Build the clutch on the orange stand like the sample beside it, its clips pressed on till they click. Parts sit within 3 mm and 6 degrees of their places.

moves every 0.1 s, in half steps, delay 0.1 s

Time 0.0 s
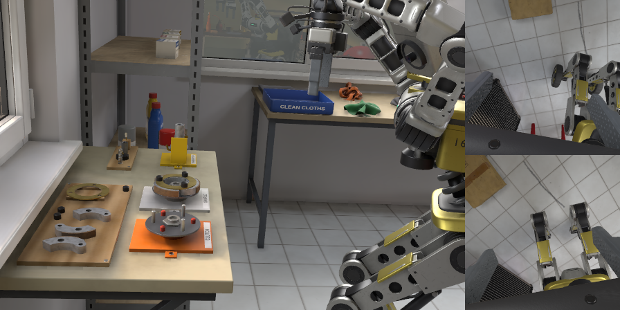C518 R565560603500600500534500594110e608519660 L552550519500600500534500594110e614518490

hold
B505500505
B516500519
B531501537
L498502499 B544502551
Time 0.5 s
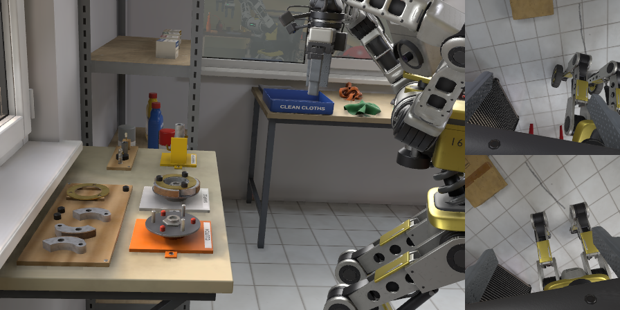C518 R559560600500600500529500596110e597519660 L550550516499600500529500596110e613518490

R497502498 B552503560
B554503563
B551503559
B542502550
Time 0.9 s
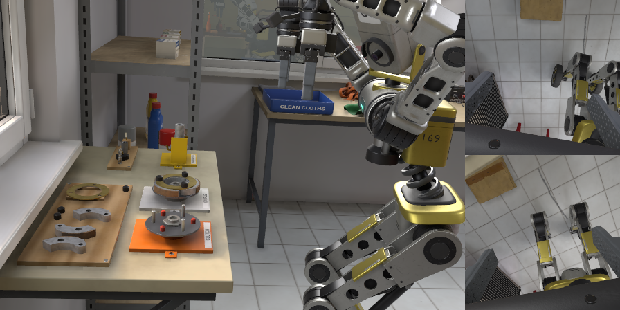C518 R538560591500600500513500599110e571519656 L543550505500600500513500599110e611518491

B529501535
B514500517
R503498502 L502498501 B505500499
B505500483
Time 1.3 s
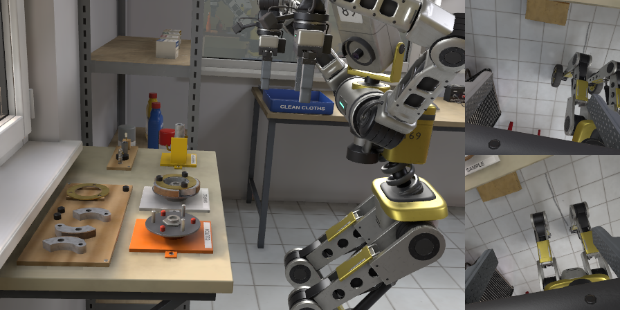C518 R527560584500600500505500600110e550519651 L540550500500600500504500600110e608518491

B511500468
R496502502 L494502501 B517500455
B522499445
R499500502 L498500503 B526498437
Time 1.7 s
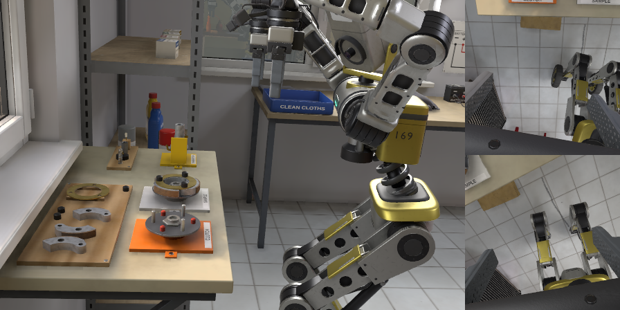C518 R520560596500600500517500598110e552519660 L521550511500600500517500598110e588518493

B528498431
B529498428
B528498429
B527499433
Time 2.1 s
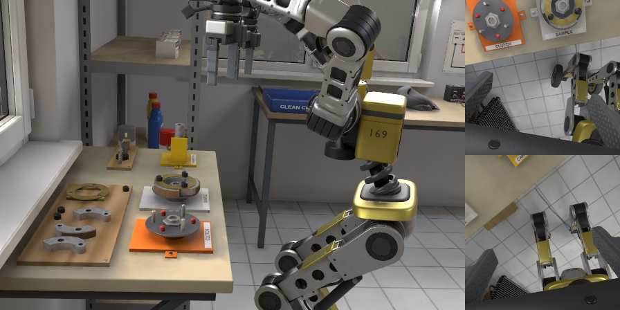C518 R510560618500600500538500592110e554519673 L493550535500600500538500592110e554518503

B524499440
B520499450
B515499462
B509500475
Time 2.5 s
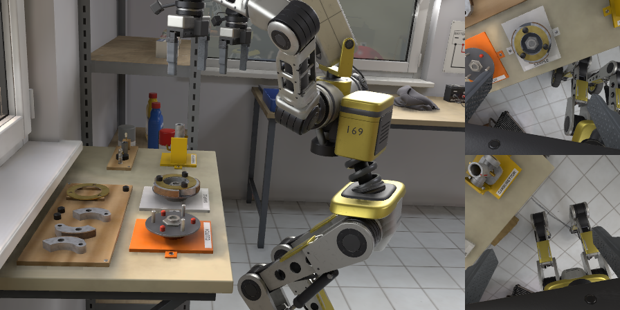C518 R505560635500600500552500585110e558519683 L476550556500600500552500585110e531518515

L501500496 B504500489
hold
L502500497
hold
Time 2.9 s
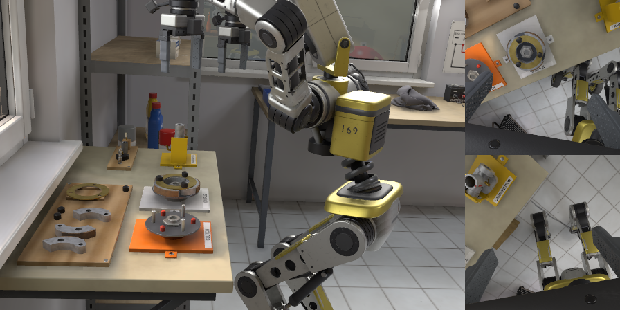C518 R505560637500600500554500584110e559519684 L474550558500600500554500584110e528518516

L500500500
R498500499
hold
hold
hold
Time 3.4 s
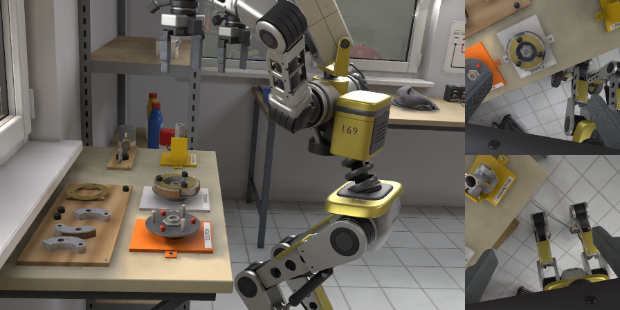C518 R505560637500600500554500584110e559519683 L474550558500600500554500584110e529518516

L491514489500496500488e487516487
L479532474500490500477e477534473
L465554455500484500500e477542466
L455570441500480500488e482544466
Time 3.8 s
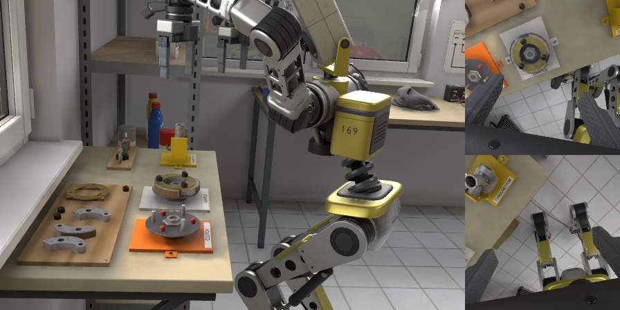C518 R505560637500600500554500584110e559519684 L470557552500600500548500588087e525524511

L446582433500476500500e484544470
L444586429500474500489e483542475
L444586429500474500500e483538479
L444586429499474502500
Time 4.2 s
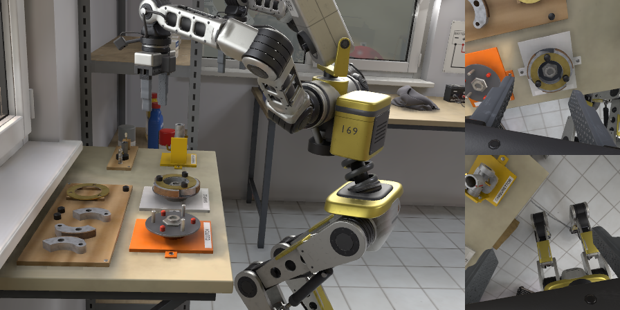C518 R505560637500600500554500584110e559519684 L459573539500600501533499595064e522531506

L442586428499474502500
L442586428500474500500
L442586428500474500500
L444586429499476502500
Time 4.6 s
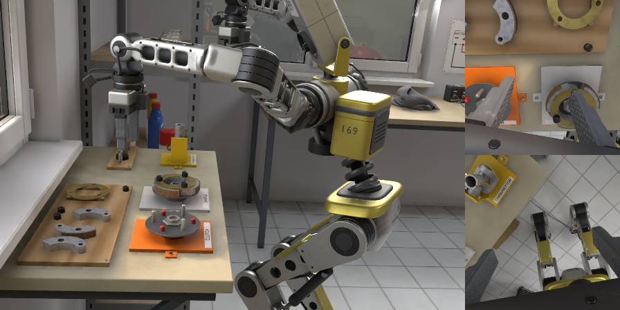C518 R505560637500600500554500584110e559519684 L445595522501600501511499599064e514542503

L446586433497476501500e463540502
L450582441497478501500e461542505
L469568460499486502500
L484550480499494502500
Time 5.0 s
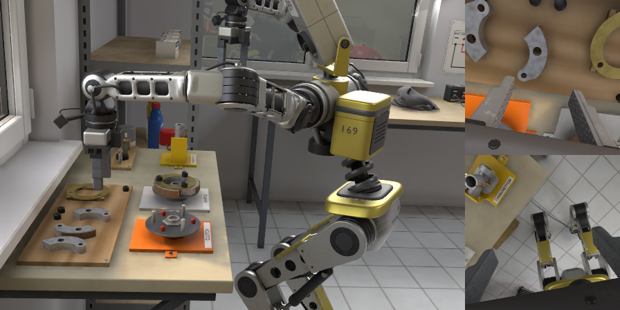C518 R505560637500600500554500584110e559519684 L435612510501600500496500600064e507552503

L494526494
L498508499
hold
hold
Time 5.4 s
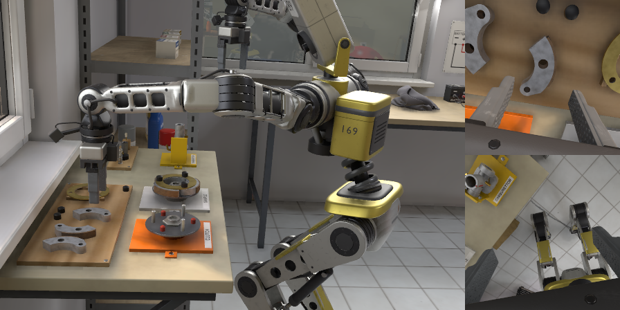C518 R505560637500600500554500584110e559519683 L435616509500600500496500600064e506553503

L493514500500500500487
L488530500500500500480
L488538500
L491536499
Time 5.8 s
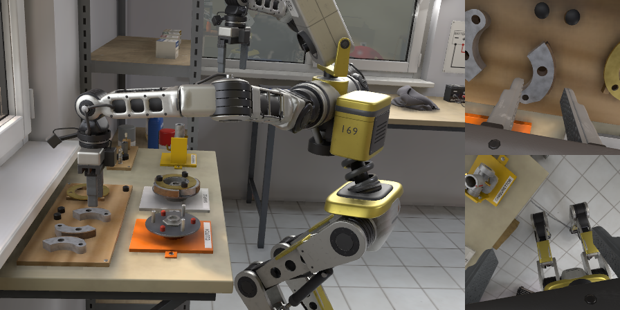C518 R505560637500600500554500584110e559519683 L433621509500600500496500600044e504557503

L496530499
L499524502
L500512500
hold
